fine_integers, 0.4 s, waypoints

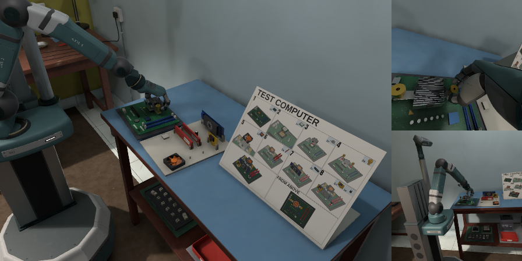R 249 525 68, -18 15 -97, 64 77 0, 27, tips 15 26 124, 21 68 125, 4 68 125. Base. Camera 1206 -12 735, -64 49 -59, 61 79 0
24914,52514,6825,-9947,-27410,-1195,2708,1495,2574,12419,2128,6766,12520,372,6800,12515,0,0,0

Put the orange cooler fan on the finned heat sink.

22333,52742,8874,-7092,-29600,-1008,2765,1499,2584,12413,2123,6838,12566,376,6792,12518,2,0,-1
